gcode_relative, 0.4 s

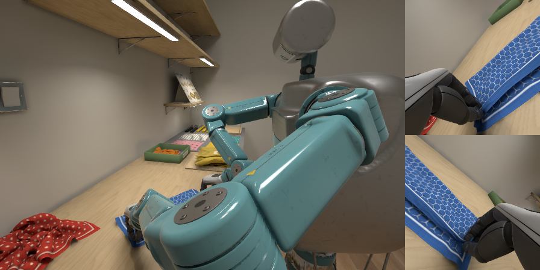R 366 -71 803, 19 -15 -97, 80 -54 24, 0, tips 16 42 122, 21 56 124, 4 57 124. L 537 164 803, 19 -15 -97, -78 57 -24, 0, tips 15 -39 125, 20 -49 125, 4 -48 125. Base. Camera 247 626 1220, 20 -96 -22, -98 -20 1

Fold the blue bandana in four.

T1 G91 G1 X-2.7 Y1.8 Z0.3
T1 M100 (thumb) -0.7 -1.8 0.7
T1 M100 (index) -0.3 1.3 0.5
T1 M100 (middle) -0.1 -1.0 -0.5
T2 G91 G1 X-2.3 Y2.0 Z0.9
T2 M100 (thumb) -0.3 8.7 2.5
T2 M100 (index) 1.1 -9.1 2.5
T2 M100 (middle) 0.1 -5.3 0.9
